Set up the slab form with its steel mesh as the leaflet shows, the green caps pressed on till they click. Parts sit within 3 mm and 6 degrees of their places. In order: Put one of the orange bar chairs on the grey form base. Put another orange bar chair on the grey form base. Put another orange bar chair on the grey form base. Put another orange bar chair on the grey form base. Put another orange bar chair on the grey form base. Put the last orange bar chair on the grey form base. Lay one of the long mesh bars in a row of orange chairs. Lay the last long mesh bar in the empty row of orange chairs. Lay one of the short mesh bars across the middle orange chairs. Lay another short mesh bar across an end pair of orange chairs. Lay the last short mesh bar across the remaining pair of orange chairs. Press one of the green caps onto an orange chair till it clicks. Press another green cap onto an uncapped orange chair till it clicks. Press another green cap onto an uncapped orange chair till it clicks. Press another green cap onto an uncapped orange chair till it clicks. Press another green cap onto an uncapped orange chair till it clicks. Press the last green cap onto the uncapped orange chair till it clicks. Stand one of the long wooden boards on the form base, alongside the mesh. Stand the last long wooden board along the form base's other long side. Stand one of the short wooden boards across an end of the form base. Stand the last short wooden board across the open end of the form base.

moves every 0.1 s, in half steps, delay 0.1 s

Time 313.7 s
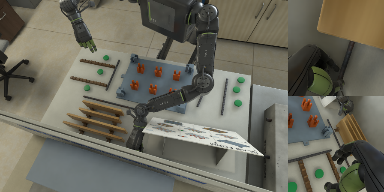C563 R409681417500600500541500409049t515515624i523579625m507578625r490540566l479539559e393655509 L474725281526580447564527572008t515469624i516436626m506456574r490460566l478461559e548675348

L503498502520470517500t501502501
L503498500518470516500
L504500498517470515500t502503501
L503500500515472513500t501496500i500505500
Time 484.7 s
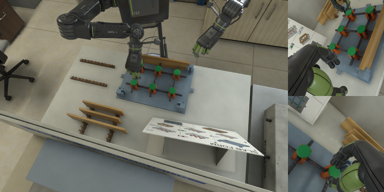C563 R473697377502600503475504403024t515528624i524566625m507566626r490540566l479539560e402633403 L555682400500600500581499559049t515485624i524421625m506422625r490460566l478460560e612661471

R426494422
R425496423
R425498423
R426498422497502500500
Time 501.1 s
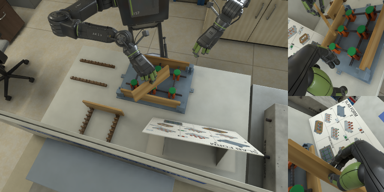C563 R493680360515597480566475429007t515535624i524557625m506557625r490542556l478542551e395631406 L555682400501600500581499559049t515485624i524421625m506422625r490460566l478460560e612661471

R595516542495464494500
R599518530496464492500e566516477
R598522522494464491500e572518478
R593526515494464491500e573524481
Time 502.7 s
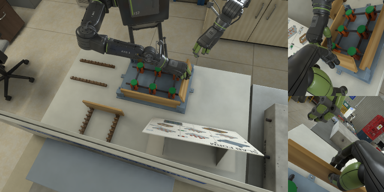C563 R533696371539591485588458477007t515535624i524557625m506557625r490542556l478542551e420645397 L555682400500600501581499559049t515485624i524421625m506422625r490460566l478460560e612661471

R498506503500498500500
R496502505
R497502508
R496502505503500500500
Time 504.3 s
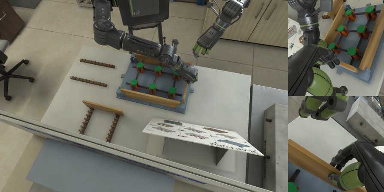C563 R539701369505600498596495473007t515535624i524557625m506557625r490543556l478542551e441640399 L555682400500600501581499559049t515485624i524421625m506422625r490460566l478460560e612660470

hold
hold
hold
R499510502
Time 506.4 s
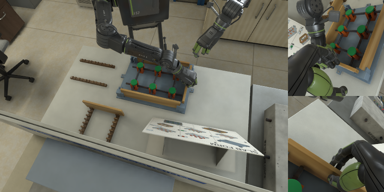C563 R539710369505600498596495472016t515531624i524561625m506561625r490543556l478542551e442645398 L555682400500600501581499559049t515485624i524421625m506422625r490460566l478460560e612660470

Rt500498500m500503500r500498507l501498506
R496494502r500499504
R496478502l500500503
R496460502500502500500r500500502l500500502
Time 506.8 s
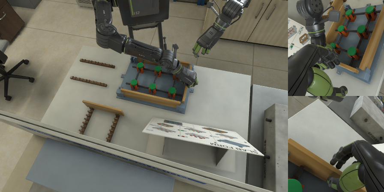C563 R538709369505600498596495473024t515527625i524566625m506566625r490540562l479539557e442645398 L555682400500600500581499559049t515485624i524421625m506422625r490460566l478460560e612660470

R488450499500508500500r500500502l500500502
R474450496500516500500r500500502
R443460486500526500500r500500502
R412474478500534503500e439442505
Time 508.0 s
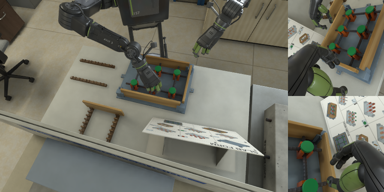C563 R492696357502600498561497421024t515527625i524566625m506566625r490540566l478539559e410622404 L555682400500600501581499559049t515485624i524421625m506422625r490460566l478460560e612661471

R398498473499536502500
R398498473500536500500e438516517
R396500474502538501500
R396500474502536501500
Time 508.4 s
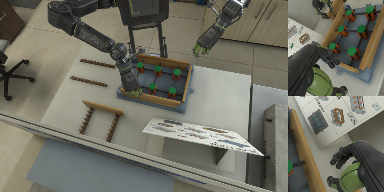C563 R470695351501600497537497407024t515527625i524566625m506566625r490540566l478539559e397622409 L555682400500600500581499559049t515485624i524421625m506422625r490460566l478460560e612661471

R398500473500536500500e449520520
R398502473500538500500e449528520
R397506475502538501500e457524518
R398506473502536501500e463514520
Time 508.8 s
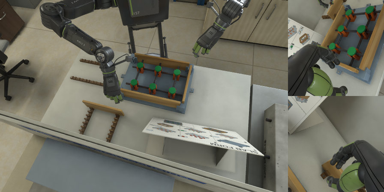C563 R448696345501600498510498401024t515527625i524566625m506566625r490540566l478539559e385627413 L555682400500600500581499559049t515485624i524421625m506422625r490460566l478460560e612661471

R403508474500536500500e468520517
R410510477500536500500e472530512
R430518484502534501500
R454520489500528500500
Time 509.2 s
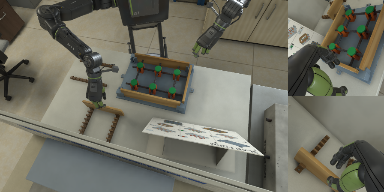C563 R428699340501600499483499401024t515527625i524566625m506566625r490540566l478539559e378632417 L555682400501600501581499559049t515485624i524421625m506422625r490460566l478460560e612661471

R481512496500516500500
R494502501
hold
hold
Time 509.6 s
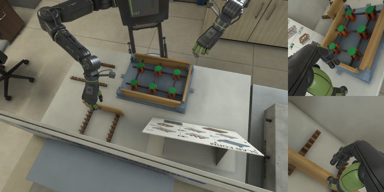C563 R424701339501600499474499404024t515527625i524566625m506566625r490540566l478539559e377634416 L555682400501600500581499559049t515485624i524421625m506422625r490460566l478460560e612661471

hold
R499512502500502500500
R496526502t500501500
R498532503t501506499i499498500m500498500
R499530502t500505500i500495500m500496500
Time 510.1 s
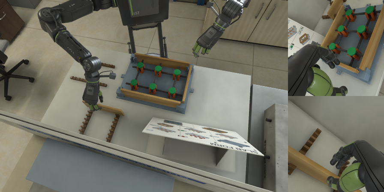C563 R423704339500600499473500404024t515528625i524566625m506566625r490540566l478539559e377635416 L555682400501600500581499559049t515485624i524421625m506422625r490460566l478460560e612661471

R499522502t500505500i500495500m500496500
R499514502t500503500i500495500m500495500
Rt500504500i500495500m500496500
Rt500504500i500495500m500495500
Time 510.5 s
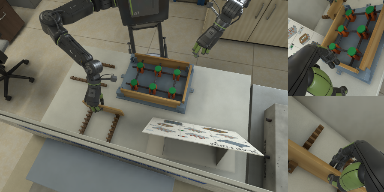C563 R423710339500600499473500404013t515533624i524561625m506561625r490540566l478539559e378637415 L555682400501600500581499559049t515485624i524421625m506422625r490460566l478460560e612661471

Rt500499500i500495500m500495500
Rt500501500i500498500m501500500
Rt501508498i499497499m500499499
Rt501515495i499496498m500498498r500500497l501500497
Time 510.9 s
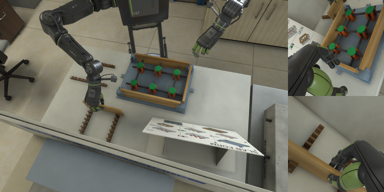C563 R423710339500600499473499404010t515532625i524557626m506557626r490540566l478539559e378637415 L555682400501600500581499559049t515485624i524421625m506422625r490460566l478460560e612661471

Rt501517494i498494497m499494497
Rt501514495i498493497r500500497
R499494502t501514496i498491497m500492497r500500497l501500498
R499478502l500500498
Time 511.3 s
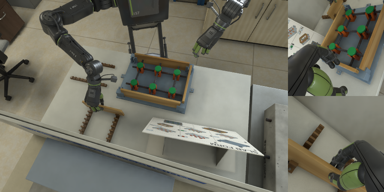C563 R423710339500600499473500404007t515536624i523558626m506559625r490540563l479539557e378637415 L555682400501600501581499559049t515485624i524421625m506422625r490460566l478460560e612661471

R500458503r500500497l500500498e497480508
R502442504497490500500m499493497r500500497l500500498e492474514
R504436508494480501500e485474521
R506438519493470503500r500501498l500501498
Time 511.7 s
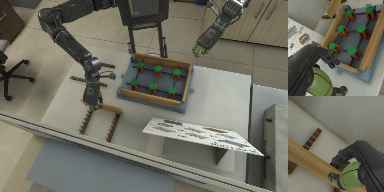C563 R423703339500600499475499403007t515535625i523558626m507558625r491540559l479539554e377634417 L555682400501600501581499559049t515485624i524421625m506422625r490460566l478460560e612661471

R509444529492466501500
R515452538492464501500
R519460546490462500500r499501499l500501499
R520466551490462500500
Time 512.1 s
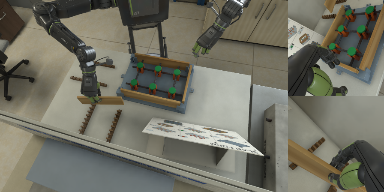C563 R426691344500600493499493400007t515535625i523558626m506558625r491541558l479540552e370631424 L555682400501600500581499559049t515485624i524421625m506422625r490460566l478460560e612661471

R520472554491462499500
R522476555491462499500t501515495r500501499l500501499
R521480557491464499500
R522482558492464497500e471512540
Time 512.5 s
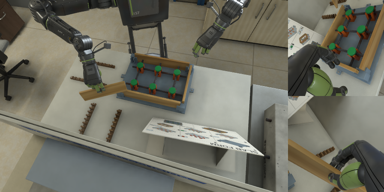C563 R430685355503599486527485405007t515535625i523558626m506558625r490542557l478541551e362634433 L555682400501600501581499559049t515485624i524421625m506422625r490460566l478460560e612661471

R522484558492462497500e475512538
R522488558492462497500e475518538
R522490558494462495500e480520535
R522494558494462495500
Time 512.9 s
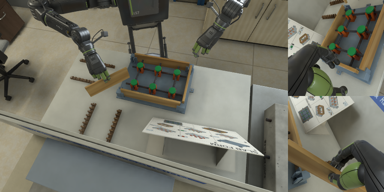C563 R435682366509598481551479417007t515535625i523558626m506558625r490542556l478542551e357637441 L555682400501600501581499559049t515485624i524421625m506422625r490460566l478460560e612661471

R522494558492462494500
R522496558493462493500
R522498558495462494500
R522502558495462494500
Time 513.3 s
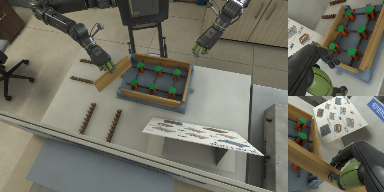C563 R440682378518596479571472435007t515535625i523558626m506558625r490542556l478542551e353642448 L555682400501600501581499559049t515485624i524421625m506422625r490460566l478460560e612661470

R522504558495462494500
R520508554496464492500
R518514550496464492500
R513524534496468492500
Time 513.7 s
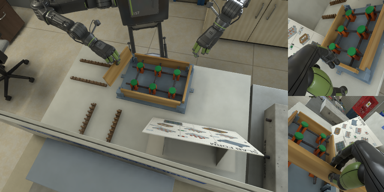C563 R446683390528594482584467458007t515535625i523557626m506558625r490542556l478542551e351646453 L555682400501600500581499559049t515485624i524421625m506422625r490460566l478460560e612661470

R505534516497474493500
R501544506498484496500
R500544503
R500526503
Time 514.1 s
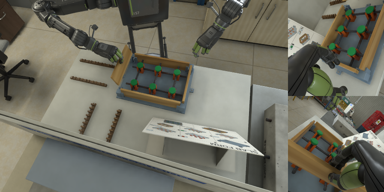C563 R448690395535592485589462475007t515535625i523557626m506558625r490542556l478542551e351649453 L555682400501600500581499559049t515485624i524421625m506422625r490460566l478460560e612661470

hold
R499498502
R499498502
hold
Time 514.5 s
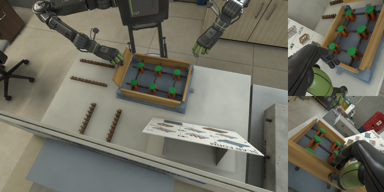C563 R448694395535592485589462475007t515535625i523557626m506558625r490542556l478542551e351649452 L555682400501600500581499559049t515485624i524421625m506422625r490460566l478460560e612661470

R500504500500500497500
R500510500499502494500
R497512500499502494500
R498510503
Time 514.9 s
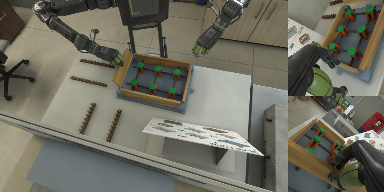C563 R448695395537592485588460475007t515535625i523557626m506558625r490542556l478542551e351650453 L555682400501600500581499559049t515485624i524421625m506422625r490460566l478460560e612661470

R499508502498498499500
R499506502
R499504504500498500500
R500502507503500500500
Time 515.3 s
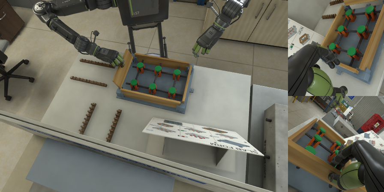C563 R447698395538591484588459476007t515535625i523557626m506558625r490542556l478542551e351651453 L555682400501600500581499559049t515485624i524421625m506422625r490460566l478460560e612661470

R499502504504500498500
R499504502504500498500
R498504499504500501500
R501502498505502506500
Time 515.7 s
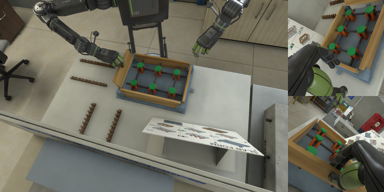C563 R447699396539591487588459475007t515535625i523557626m506558625r490542556l478542551e350651453 L555682400501600500581499559049t515485624i524421625m506422625r490460566l478460560e612661470

R512500497507500517500
R522498494509500529500
R523500492510500534500
R523500492508502533500
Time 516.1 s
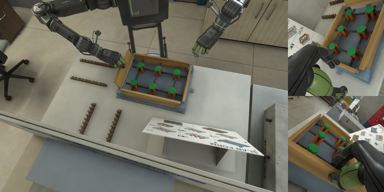C563 R449700395528596492592471473007t515535625i523558626m506558625r490542556l478542551e353647446 L555682400501600500581499559049t515485624i524421625m506422625r490460566l478460560e612661470

R520502492508502530500
R518502496507500527500
R511502498504500515500
hold
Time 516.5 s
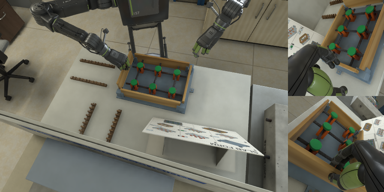C563 R453701393506600498596494472007t515535625i523558626m506558625r490542556l478542551e361638433 L555682400501600500581499559049t515485624i524421625m506422625r490460566l478460560e612661470

hold
R498496503500500500500
hold
hold
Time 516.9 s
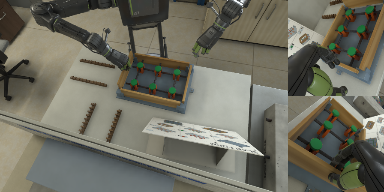C563 R453701393504600498596496471007t515535625i523558626m506558625r490542556l478542551e362637432 L555682400501600500581499559049t515485624i524421625m506422625r490460566l478460560e612661470

hold
hold
R500498503
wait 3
R500510503e502496497
R500524503
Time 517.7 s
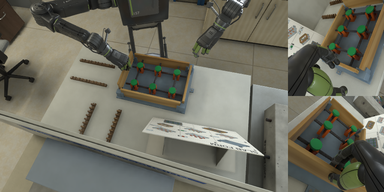C563 R454701393504600498596496471007t515535625i523558626m506558625r490542556l478542551e362637431 L555682400501600501581499559049t515485624i524421625m506422625r490460566l478460560e612661470

R499532502
R499532502e500528493
R498524503
R498516503
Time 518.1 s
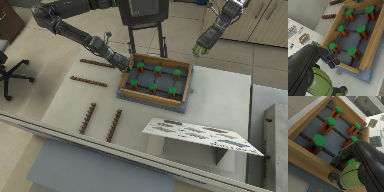C563 R454707393504600499596496471007t515535625i523558626m506558625r490542556l478542551e363639430 L555682400501600501581499559049t515485624i524421625m506422625r490460566l478460560e612661471

hold
hold
hold
Rt501511496i499494498m500495498r500501500
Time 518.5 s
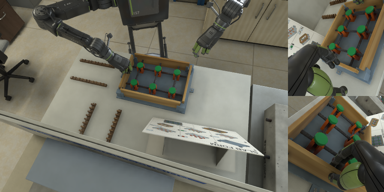C563 R454709393504600498596496471007t514536625i523557626m506558625r490542556l478542551e363641430 L555682400501600500581499559049t515485624i524421625m506422625r490460566l478460560e612660471

R499498502t500504499i500498499m500498499r500501500
Rt500499500i500501500m500501500r500499500
Rt500497500i500503500m500503500r500499500
Rt500495500i500505500m500505500
Rt500493500i500508500m500508500r500499504l500498504
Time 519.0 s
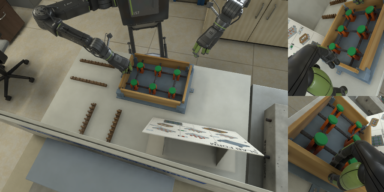C563 R454709393504600498596496471011t514534625i524559626m506560625r490542556l478542551e363641430 L555682400501600501581499559049t515485624i524421625m506422625r490460566l478460560e612661471

Ri500506500m500505500l500499503
Rt501498500i500503500r500499507l501498506
R500496503l500500503
R500480503r500500504l500500503
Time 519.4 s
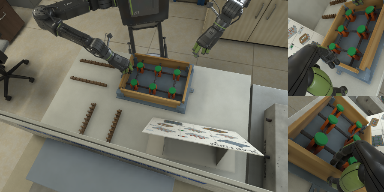C563 R454709393504600498596496471024t514527625i524566626m506566625r490541561l478540555e363641430 L555682400501600500581499559049t515485624i524421625m506422625r490460566l478460560e612661471

R498460503500502500500t500495500i500505500m500505500l500500502
R490434503500504500500t500483500i500517500m500517500r500500502
R482416504502506501500t500482500i500517500m500517500
R464408506500506503500l501500501
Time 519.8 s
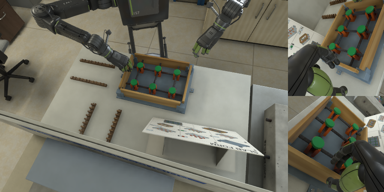C563 R453702393504600499595496470035t515522625i524572626m506572625r490541565l478540558e362639432 L555682400501600501581499559049t515485624i524421625m506422625r490460566l478460560e612661471

R445412507500504503500e470492555
R424430509502504501500l500499501e463510567
R409450510502506501500l500499501e462530573
R396468511502506501500
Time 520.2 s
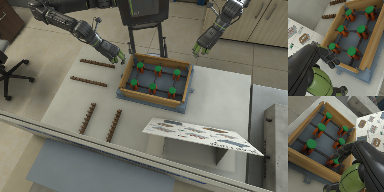C563 R442684395502600499594497466060t515509625i524584626m506584625r490540566l479540559e355639443 L555682400500600501581499559049t515485624i524421625m506422625r490460566l478460560e612661470

R393484511500506503500
R395496513500506503500
R401502510
R420504509500504503500
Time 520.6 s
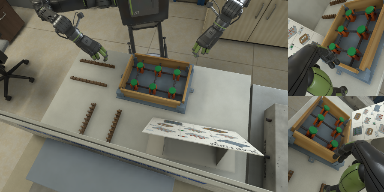C563 R420680397502600499592498462060t515509625i524584626m506584625r490540566l479539560e349649460 L555682400501600500581499559049t515485624i524421625m506422625r490460566l478460560e612661471

R441504507502506504500
R469502502
R490502500
hold
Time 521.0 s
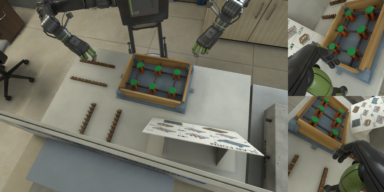C563 R407681399501600500591499459060t515509625i524584626m506584625r490540566l479539560e348655467 L555682400501600500581499559049t515485624i524421625m506422625r490460566l478460560e612661471

hold
hold
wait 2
R501498498
hold
